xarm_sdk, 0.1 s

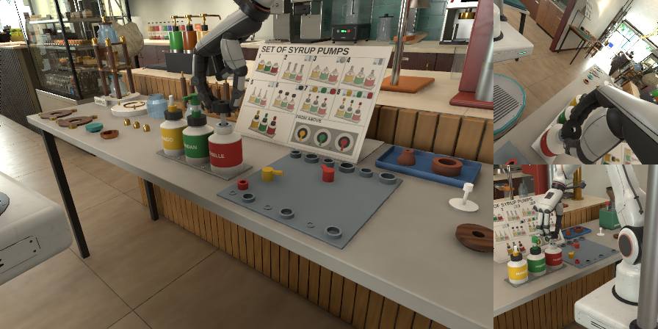R 572 -96 170, 0 0 -100, -10 99 0, 40, tips 22 35 176, 33 97 177, 9 96 178, -15 61 79, -31 59 72. Base. Camera 19 -576 338, 73 55 -41, 59 -81 -4
arm.set_servo_cartesian([571.7, -95.5, 170.1, -179.8, -0.1, -174.2])
arm.set_gripper_position(251)
arm.move_thumb(21.6, 34.9, 176.2)
arm.move_index(33.3, 96.9, 177.5)
arm.move_middle(9.1, 95.8, 177.6)
arm.move_ring(-14.5, 61.2, 79.3)
arm.move_little(-31.1, 59.4, 72.2)
base.move(0.0, 0.0, 0.0)

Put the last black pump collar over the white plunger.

arm.set_servo_cartesian([572.0, -95.1, 165.1, -179.8, 0.0, -174.2])
arm.set_gripper_position(158)
arm.move_thumb(22.4, 49.4, 173.2)
arm.move_index(32.4, 90.5, 176.0)
arm.move_middle(9.0, 88.3, 175.0)
arm.move_ring(-14.9, 61.7, 78.9)
arm.move_little(-30.4, 59.3, 72.3)
base.move(0.1, 0.0, 0.0)
